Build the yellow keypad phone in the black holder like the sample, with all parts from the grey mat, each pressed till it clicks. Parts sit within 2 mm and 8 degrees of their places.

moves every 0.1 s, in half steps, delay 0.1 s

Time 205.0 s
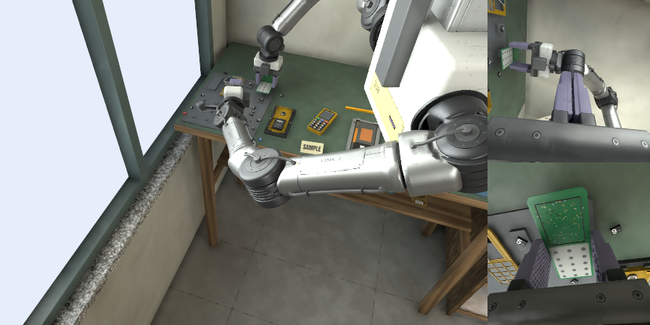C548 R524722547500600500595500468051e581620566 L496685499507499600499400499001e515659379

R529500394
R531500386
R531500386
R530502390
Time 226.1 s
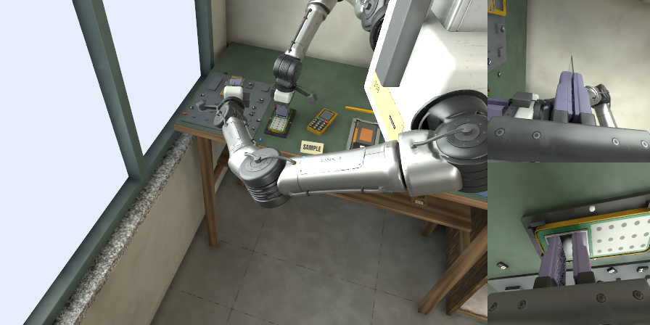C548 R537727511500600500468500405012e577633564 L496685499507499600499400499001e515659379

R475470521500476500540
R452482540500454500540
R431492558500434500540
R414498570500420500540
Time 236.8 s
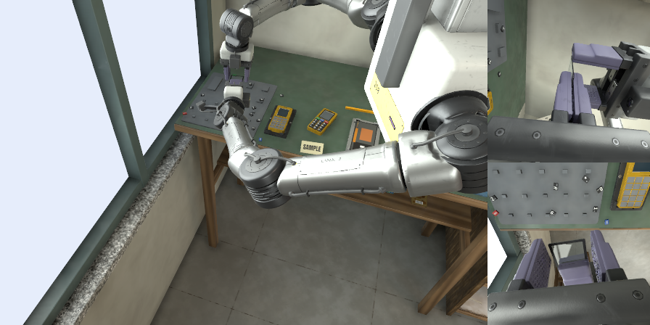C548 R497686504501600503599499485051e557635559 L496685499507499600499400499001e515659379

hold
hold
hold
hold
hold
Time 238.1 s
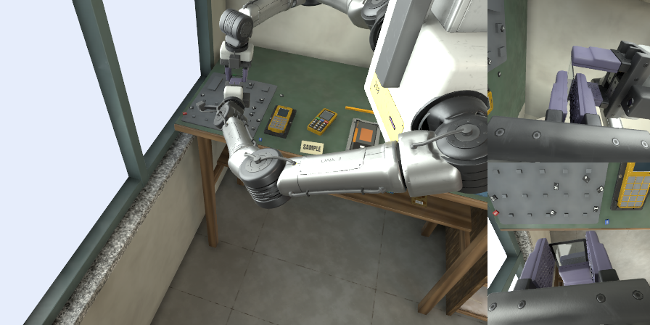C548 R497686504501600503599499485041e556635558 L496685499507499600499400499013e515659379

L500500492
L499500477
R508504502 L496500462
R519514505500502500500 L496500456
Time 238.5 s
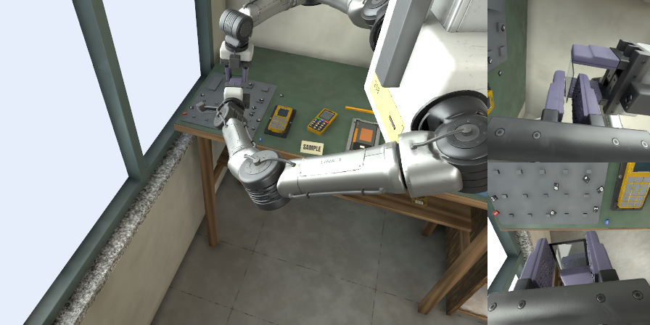C548 R497686505501600503599499485041e557635558 L496685497507499600499400499014e515660376

R543534510500506500500 L497500458
R570556518500508500500 L499500469
R589574525498510501500 L500502482
R598584527498512501500
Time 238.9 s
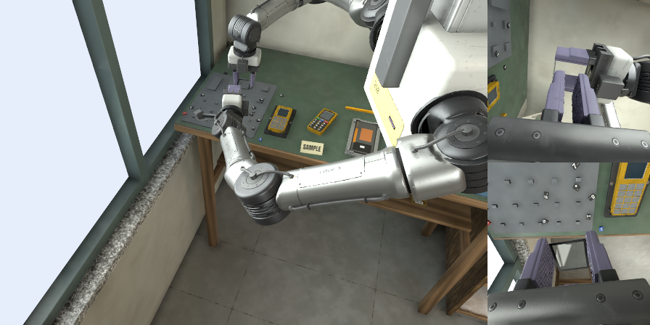C548 R505692506501600503598500482041e563633561 L495685489507499600499400499014e513660368

R603588526498514500500 L500500498
R601588525498512500500
R593586524498512501500
R579578520498510501500
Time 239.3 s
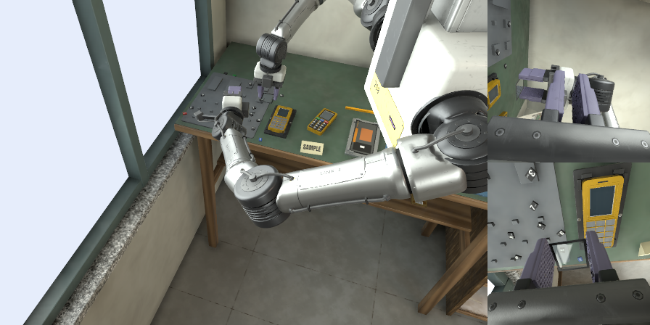C548 R526710511500600501596500473041e575628565 L496685488507499600499400499014e513660367

R556562515500506500500
R531542507500504500500
R512524503
R502510500
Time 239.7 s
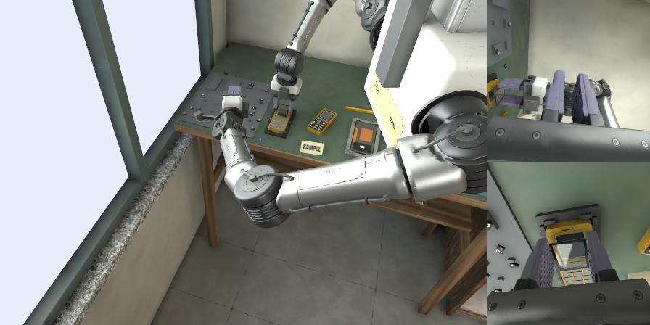C548 R539724514500600500595500468041e578628565 L496685488507499600499400499014e513660367

hold
hold
hold
hold
R500504500502500499500
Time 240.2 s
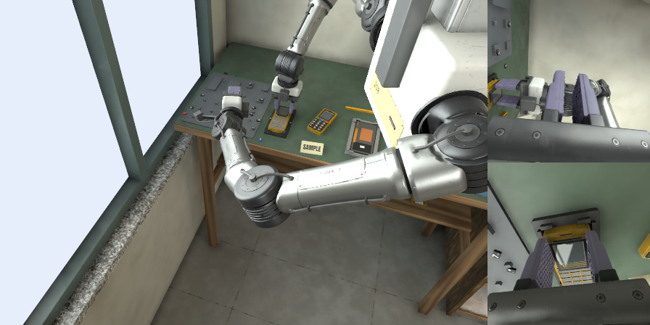C548 R539725514500600500595500468041e578628565 L496685488507499600499400499014e513660367

R500506500
R498506500
R500504500
hold
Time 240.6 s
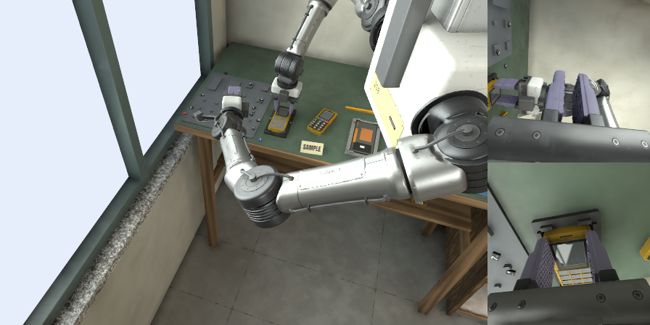C548 R539726514500600501595500468041e578630565 L496685488507499600499400499014e513660367

R500502500502500500514
R500502500502500500503
R500500500500500500500
hold
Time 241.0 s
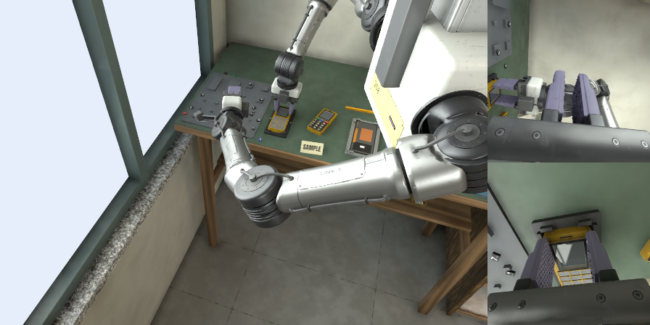C548 R539726514500600502595500468041e578630565 L496685488507499600499400499014e513660367

hold
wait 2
R500494500
R499490498
R495490487498500500500
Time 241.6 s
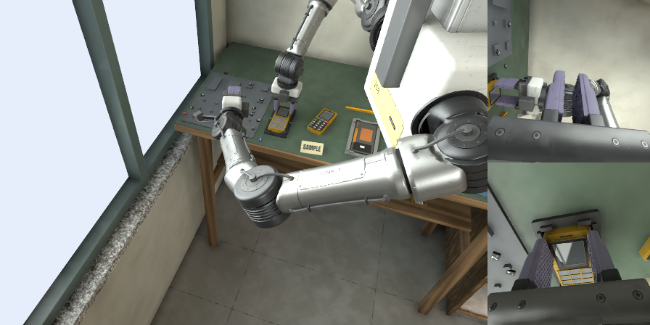C548 R539726514500600502595500468044e578630565 L496685488507499600499400499014e513660367

R493494476496500501500
R494498480
hold
hold
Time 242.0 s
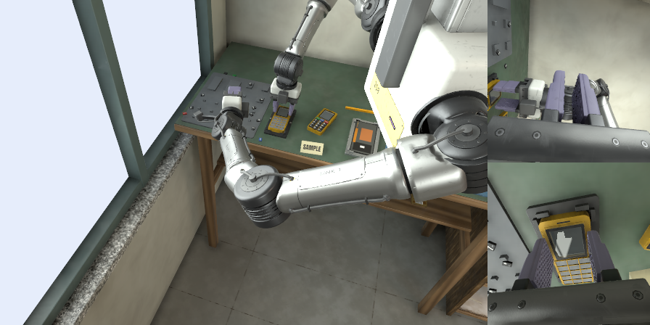C548 R538725511500600500595500468044e577631565 L496685488507499600499400499014e513660367

R500500500500500500470
R500500500
hold
hold
hold
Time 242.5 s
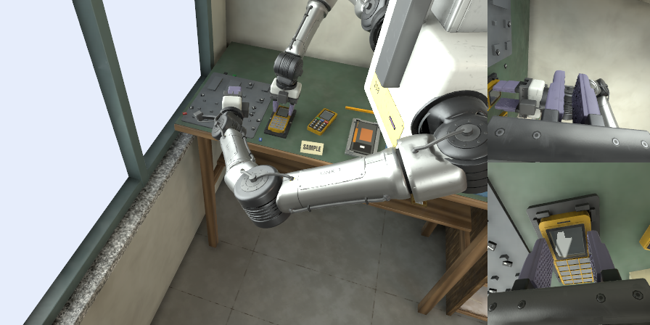C548 R538725511500600500595500468042e577631565 L496685488507499600499400499014e513660367

hold
hold
hold
hold
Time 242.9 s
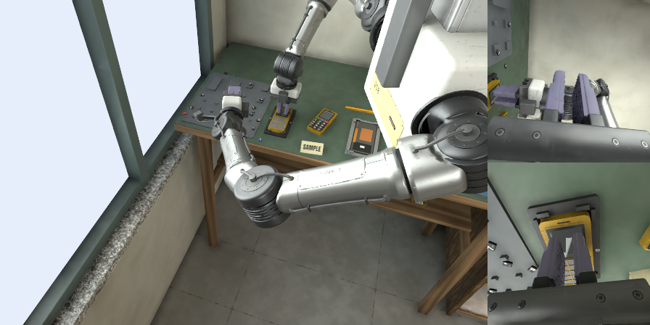C548 R538725511500600500595500468014e577631565 L496685488507499600499400499014e513660367

hold
R500506500
R500512500
R500514500
R500514498
hold
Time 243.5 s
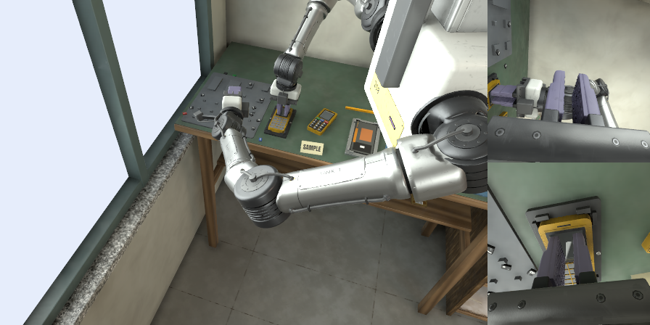C548 R538726511500600500595500468014e577632565 L496685488507499600499400499014e513660367

R500510498
hold
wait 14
R500494498
R500478500500500500509
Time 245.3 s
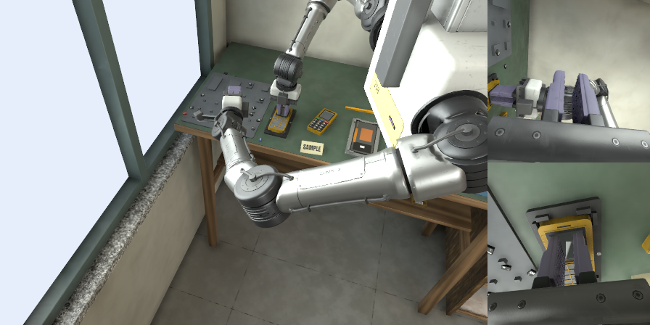C548 R538726511500600500595500468014e577632564 L496685488507499600499400499014e513660367

R491470510500498500500 L500500500
R482474527
R466486548500496500500
R454496567500494500500
